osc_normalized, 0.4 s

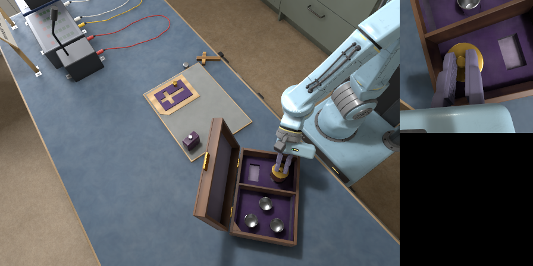R 460 53 95, 60 47 -65, 60 -80 -2, 12. Camera 760 185 890, -20 -41 -89, -83 56 -7

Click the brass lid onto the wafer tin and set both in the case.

[0.001, -0.002, -0.022, 0.000, 0.006, 0.010, 1.00]
